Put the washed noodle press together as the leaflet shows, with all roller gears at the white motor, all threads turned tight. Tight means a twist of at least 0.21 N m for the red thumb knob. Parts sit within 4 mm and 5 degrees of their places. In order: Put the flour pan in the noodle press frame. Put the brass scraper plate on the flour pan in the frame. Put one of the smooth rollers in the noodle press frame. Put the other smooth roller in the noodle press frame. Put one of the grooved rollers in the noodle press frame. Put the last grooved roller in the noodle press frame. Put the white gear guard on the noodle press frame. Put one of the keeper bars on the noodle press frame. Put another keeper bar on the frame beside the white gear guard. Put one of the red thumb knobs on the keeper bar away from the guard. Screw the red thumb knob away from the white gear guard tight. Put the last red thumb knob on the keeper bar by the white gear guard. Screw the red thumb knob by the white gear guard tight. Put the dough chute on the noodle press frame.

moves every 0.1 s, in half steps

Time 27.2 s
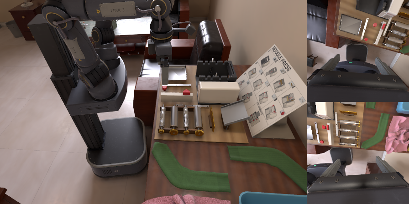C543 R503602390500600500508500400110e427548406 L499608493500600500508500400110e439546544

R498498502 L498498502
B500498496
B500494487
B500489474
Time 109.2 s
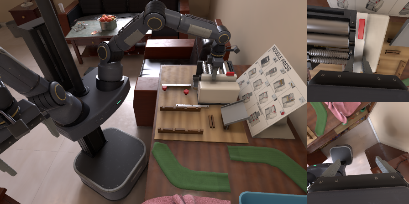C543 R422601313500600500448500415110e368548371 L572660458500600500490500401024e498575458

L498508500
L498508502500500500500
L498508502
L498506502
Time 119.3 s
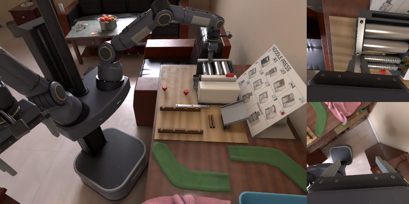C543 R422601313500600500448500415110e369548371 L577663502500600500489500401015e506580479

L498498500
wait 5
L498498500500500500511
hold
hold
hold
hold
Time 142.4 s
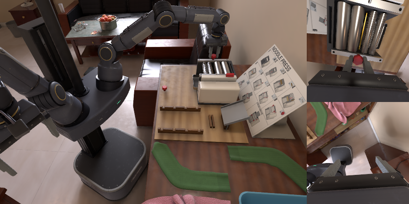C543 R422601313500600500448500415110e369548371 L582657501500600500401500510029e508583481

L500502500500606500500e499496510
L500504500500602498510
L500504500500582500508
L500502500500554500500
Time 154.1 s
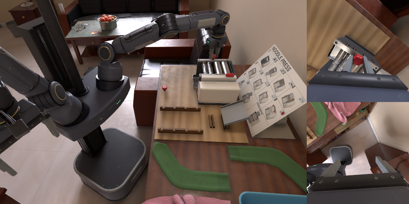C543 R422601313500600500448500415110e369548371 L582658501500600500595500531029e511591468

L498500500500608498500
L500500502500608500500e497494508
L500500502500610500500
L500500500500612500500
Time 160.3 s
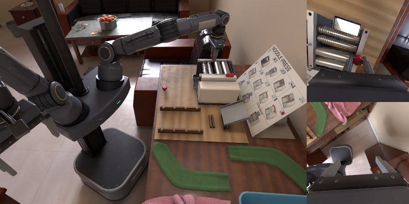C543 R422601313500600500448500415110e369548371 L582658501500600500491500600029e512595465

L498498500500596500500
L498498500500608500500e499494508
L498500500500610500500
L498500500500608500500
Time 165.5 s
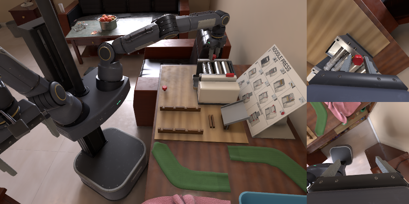C543 R422601313500600500448500415110e369548371 L582658501500600500579500561038e512592467

L498498500500446500500
L498498500500470500500
L498500500
hold
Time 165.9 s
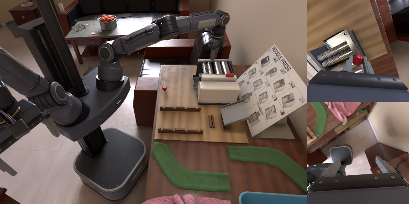C543 R422601313500600500448500415110e369548371 L582658501500600500561500579029e512593467

hold
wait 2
L498500500500520498500
L498500500500542498500e500498498
L498500500500568500500
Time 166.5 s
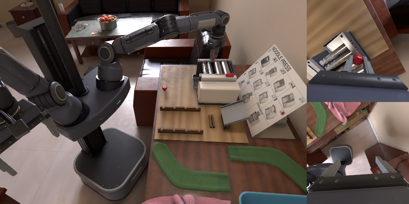C543 R422601313500600500448500415110e369548371 L582658501500600500577500564029e512593467

L498500500500588500500
L498500502500596500500e499494506
L498500502500598500500
L498500502500602500500
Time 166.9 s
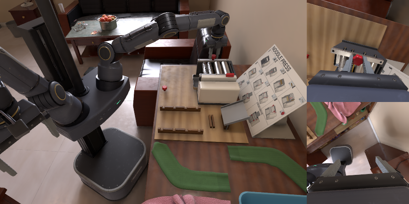C543 R422602313500600500448500415110e369548371 L582658501500600500600500496029e511591468

L500500502500600500500
L500500502500598500500e499496510
L500500502500600500500
L500500500500600500500
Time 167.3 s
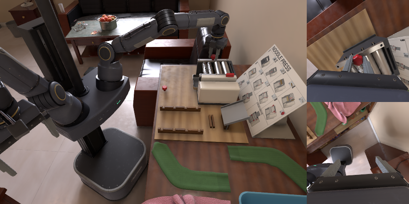C543 R421602313500600500448500415110e369548371 L582658501500600500576500436029e510588471

L500500500500598500500
L500500500500598500500e499496510
L500500500500600500500
L500500500500598500500
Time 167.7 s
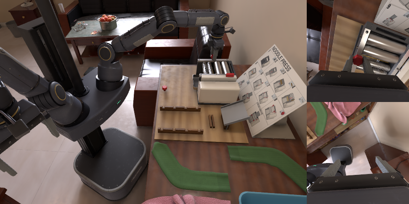C543 R422601313500600500448500415110e369548371 L581658501500600500504500400029e509586474

L502500500500596500500
L502500500500582500500e501498508
L502500500500566500500
L502500500500558500500
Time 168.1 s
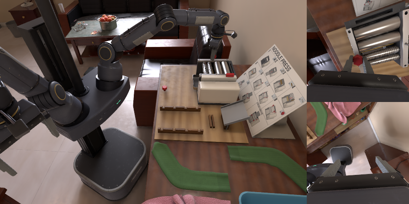C543 R422601313500600500448500415110e369548371 L582658501500600500448500415029e509585476

L502500498500556500500
L502500498500554500500
L500500498500556500500
L500500498500556498500
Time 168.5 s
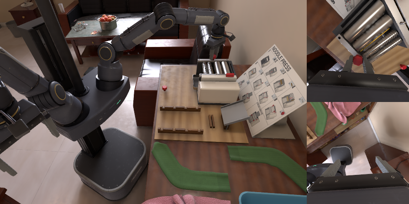C543 R422601313500600500448500415110e369548371 L582658501500600500418500442029e509584478

L500500498500554498500e500500502
L500500498500542500500
L500500498500528500500
L498498500500496500500
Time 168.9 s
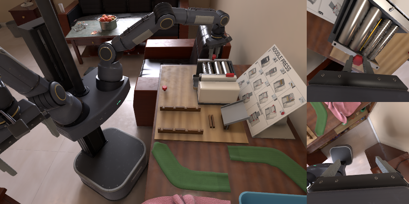C543 R422601313500600500448500415110e369548371 L582658501500600501406500465029e508584479

hold
hold
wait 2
L498498500500506500500
L498498500500514500500
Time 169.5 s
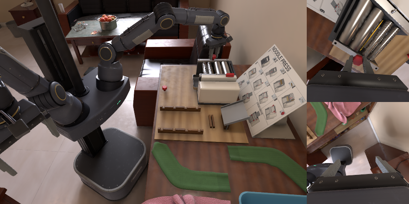C543 R422601313500600500448500415110e369548371 L582658501500600501408500461029e508584479

hold
hold
L498498500500504500515
hold
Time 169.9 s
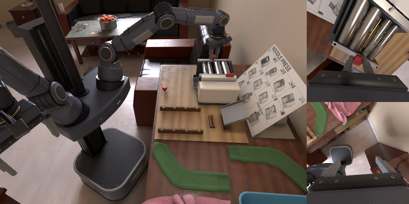C543 R422601313500600500448500415110e369548371 L582658501500600501406500465029e508584479

hold
hold
L498494502
L498470502500498500500
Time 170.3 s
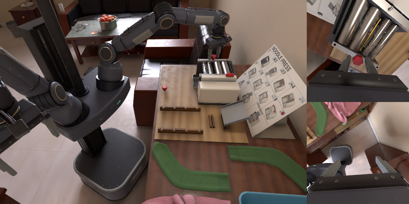C543 R422601313500600500448500415110e369548371 L582658501500600501406500466044e508584479

L496446500500496500508
L488444497500490498500
L473460492500482500500
L446480481500468500500
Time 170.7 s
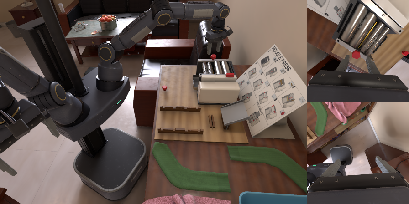C543 R422601313500600500448500415110e369548371 L580649501500600501408500461052e505578479

R498500500 L417492471500454500500e438430461
L397498467500440500500e424426457
L384502464498430500500e416430459
L386512464498426500500
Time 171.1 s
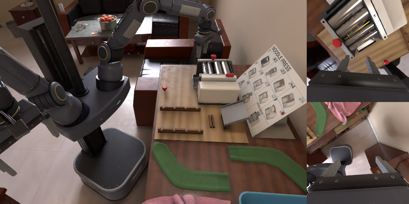C543 R422602313500600500448500415110e369548371 L559648493500600500434500425052e489562470

L390524464500422502500
L397536467500422502500
L401546467500422502500e450482454
L405556468500422502500e463494445
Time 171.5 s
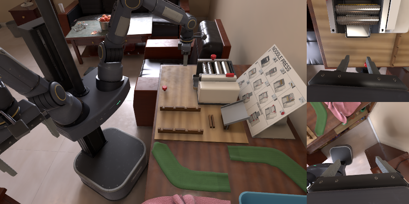C543 R422602313500600500448500415110e369548371 L538654487500600500480500402052e474555462

L411564472500424500500e475504446
L409572472500426500500e481510447
L409574472500430500500e488514451
L417572473500440500500e496516460
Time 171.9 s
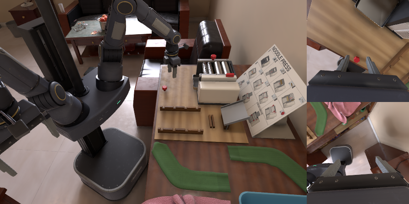C543 R422602313500600500448500415110e369548371 L516671479501600500542500409052e469556451

L432564480498454500500e508516475
L457554488498472502500e521516490
L482542496500488502500
L494522501
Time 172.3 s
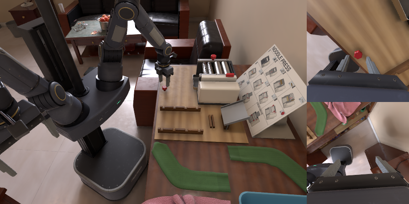C543 R422602313500600500448500415110e369548371 L507683476500600500562500422052e473560448

hold
hold
L500500500
hold
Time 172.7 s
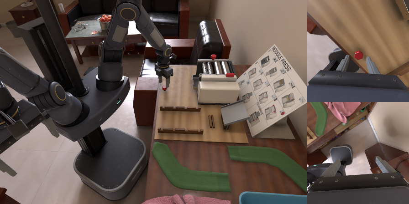C543 R421602313500600500448500415110e369548371 L506684476500600500562500422052e474560448

L500502502
L502508502
L502518500
L502524500
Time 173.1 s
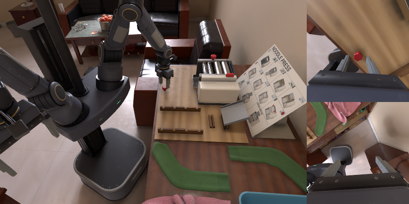C543 R422602313500600500448500415110e369548371 L507686476500600500562500422052e476561448

L500524500
L500520502
L498518502
L498510500
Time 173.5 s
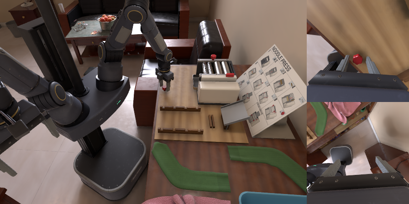C543 R422602313500600500448500415110e369548371 L507691476500600500562500422052e481564449

L498502500
hold
L500500502498498498465
hold
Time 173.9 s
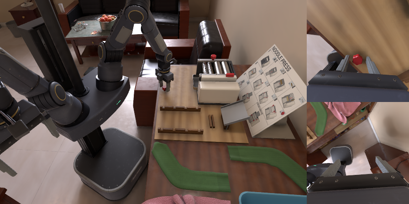C543 R422602313500600500448500415110e369548371 L507692475500600500563500422052e481564450

L498500502500500500500
hold
hold
hold
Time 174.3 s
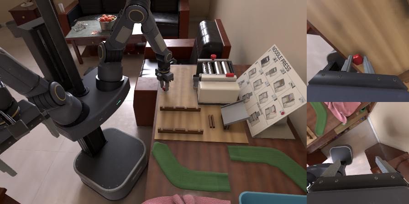C543 R422602313500600500448500415110e369548371 L507692475500600500563500422030e482564450

hold
hold
L500496502
L500484502
L498472500
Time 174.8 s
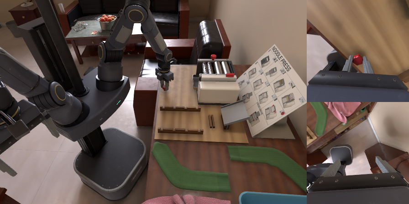C543 R422602313500600500448500415110e369548371 L507690476500600500563500422029e480563450

L498466500
L498466502
L500478502
hold
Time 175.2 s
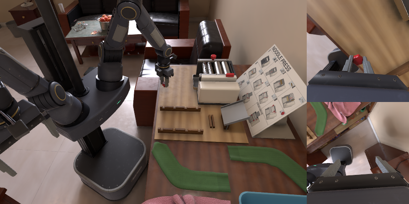C543 R421602313500600500448500415110e369548371 L507684475500600500563500422029e474560449

hold
hold
hold
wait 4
L514482501500490500500
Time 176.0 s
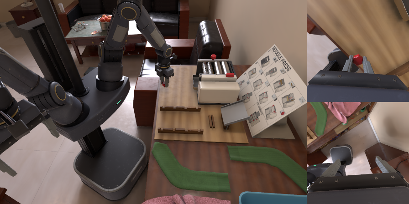C543 R422602313500600500448500415110e369548371 L507684476500600500563500423029e474560449

L532460497500476500500e477506466
L553438491500456500500e473516450
L571424488500436500500e481524445
L573424487500426500500e494528450
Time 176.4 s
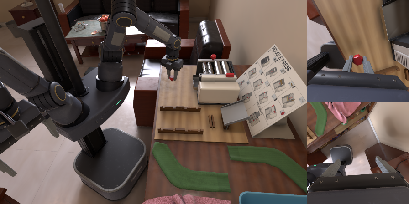C543 R422602313500600500448500415110e369548371 L520670473500600500588500452029e469563439

L571428490500422500500e506532459
L569432490498422500500e517534468
L571436490498422498500e526536476
L573446489500424498500
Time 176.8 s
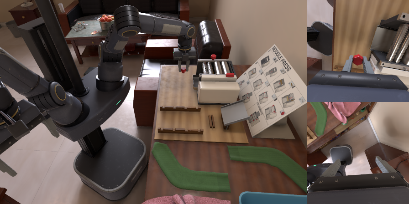C543 R422602313500600500448500415110e369548371 L536655471500600500600500508029e472570432

L579452489500422500500
L585462488498420500500
L589472486498422498500
L597484485500422498500e569558514
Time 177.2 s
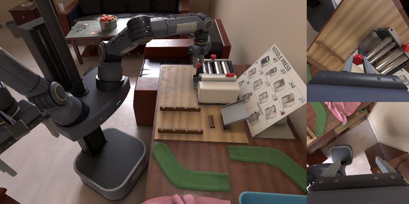C543 R422602313500600500448500415110e369548371 L555648467500600500578500562029e483579432

L603494485500424500500e577564525
L603504485498430500500e578562539
L591512486498442498500e568554546
L561522491498462498500
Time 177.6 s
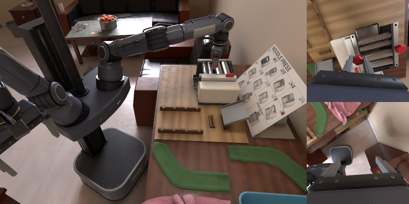C543 R422602313500600500448500415110e368548371 L575649464499600500541500591029e500592439

L530526497500482498500
L510516499500492496500
L500508500
hold
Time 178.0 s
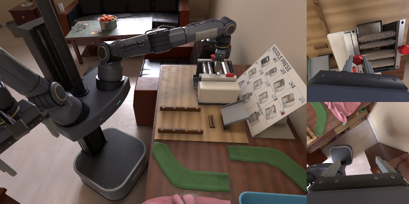C543 R422602313500600500448500415110e368548371 L578653463500600500536500593029e502595441

hold
hold
L500500500
L500502500
L500504500
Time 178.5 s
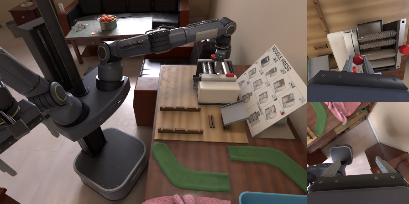C543 R422602313500600500448500415110e368548371 L578653463500600500536500593029e503596441

L500508500
L498510502
L498510502
L498512502
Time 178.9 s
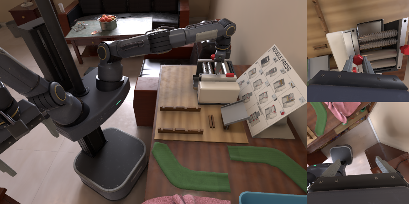C543 R421602313500600500448500415110e369548371 L578654463501600500536500593029e503596441

L498516502500500502500
L500500502500500500500
L498500502
L498500502
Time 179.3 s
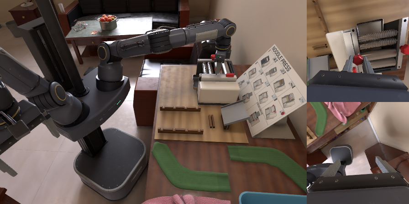C543 R422602313500600500448500415110e369548371 L578654463501600500536500593029e503596441

hold
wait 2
L498500502500500502500
hold
hold
